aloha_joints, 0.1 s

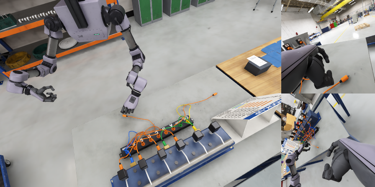R joints 20 31 108 92 -100 69, 455 -201 273, -48 86 -18, 67 23 -71, 12, tips 16 27 108, 23 65 109, 5 43 74, -11 40 66, -27 38 59. L joints 2 16 108 46 -61 -15, 516 235 95, 17 -35 -92, -89 35 -29, 13, tips 16 -27 108, 23 -66 109, 5 -43 75, -11 -40 66, -27 -38 59. Torso joints 500. Base. Camera 977 457 893, -60 -13 -79, -3 99 -13
[0.035, 0.279, 1.892, 0.798, -1.068, -0.269, 0.13, 0.016, -0.027, 0.108, 0.023, -0.066, 0.109, 0.005, -0.043, 0.075, -0.011, -0.040, 0.066, -0.027, -0.038, 0.059, 0.351, 0.549, 1.877, 1.599, -1.750, 1.203, 0.13, 0.016, 0.027, 0.108, 0.023, 0.065, 0.109, 0.005, 0.043, 0.074, -0.011, 0.040, 0.066, -0.027, 0.038, 0.059, 0.500, 0.000, 0.000, 0.000]

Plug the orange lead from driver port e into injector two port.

[0.034, 0.272, 1.887, 0.787, -1.070, -0.246, 0.13, 0.016, -0.027, 0.108, 0.022, -0.066, 0.109, 0.005, -0.043, 0.075, -0.012, -0.040, 0.067, -0.027, -0.038, 0.059, 0.351, 0.550, 1.877, 1.600, -1.750, 1.203, 0.13, 0.015, 0.027, 0.108, 0.023, 0.065, 0.109, 0.005, 0.043, 0.074, -0.011, 0.040, 0.067, -0.027, 0.038, 0.060, 0.500, 0.000, 0.000, 0.000]
